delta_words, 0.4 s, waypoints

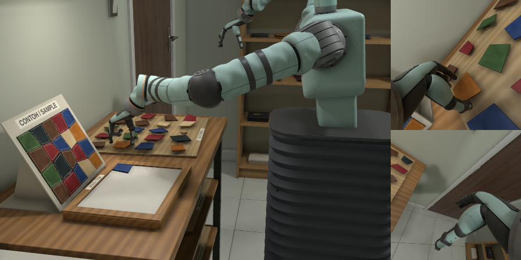R 140 212 1777, 0 100 0, -81 0 59, 81, tips 13 -10 103, 18 89 104, 3 90 105. L -232 453 1311, 0 100 0, 97 0 -23, 39, tips 13 -4 104, 13 -74 105, 5 -36 62. Base. Camera 486, 0 30 95, 100 0 0

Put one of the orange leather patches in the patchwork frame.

R right 0 L right 1 down 8 away 3 tipaway 0 close 11t500493500i500509500m500500500 B500500500
